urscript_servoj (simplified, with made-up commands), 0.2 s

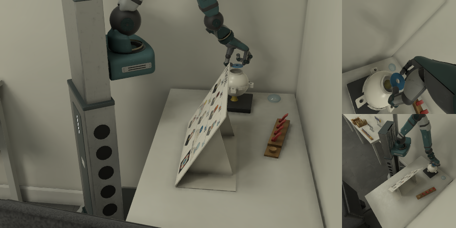R joints 11 25 134 -16 0, 503 -72 176, -1 0 -100, 98 -19 -1, 25, tips 16 19 106, 17 74 108, 6 45 64. Torso joints 679. Base. Camera -426 -1558 887, 34 81 -47, 92 -40 -2
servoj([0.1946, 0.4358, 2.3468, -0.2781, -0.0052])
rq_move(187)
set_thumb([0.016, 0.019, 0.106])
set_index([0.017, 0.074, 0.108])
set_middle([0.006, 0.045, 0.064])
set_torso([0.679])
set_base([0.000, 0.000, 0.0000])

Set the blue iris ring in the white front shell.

servoj([0.1777, 0.4474, 2.3530, -0.2996, 0.0020])
rq_move(228)
set_thumb([0.016, 0.023, 0.105])
set_index([0.017, 0.071, 0.107])
set_base([0.000, 0.000, 0.0001])
